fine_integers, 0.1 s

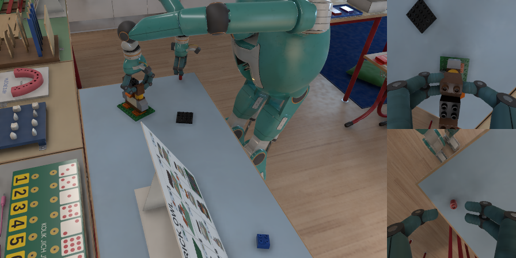R 315 -190 40, 1 -1 -100, 64 77 0, 44, tips 0 -31 129, 12 30 130, -12 30 130. L 570 -27 109, -8 1 -100, 95 30 -7, 25, tips 0 22 124, 12 -20 130, -12 -20 129. Base. Camera 879 966 804, -37 -66 -65, -89 46 3
31550,-18984,3956,10727,29428,-38,4362,0,-3089,12917,1152,2983,13045,-1151,2985,13019,56983,-2749,10868,-18175,-24820,611,2482,0,2173,12372,1151,-1995,12975,-1151,-2042,12929,0,0,0

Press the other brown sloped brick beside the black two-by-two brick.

31727,-19010,4024,10729,29420,-33,4414,0,-3105,12886,1151,3090,13056,-1152,3092,13030,56640,-2669,9204,-18098,-24640,591,997,0,755,12202,1151,-496,12350,-1151,-528,12385,11,14,-1
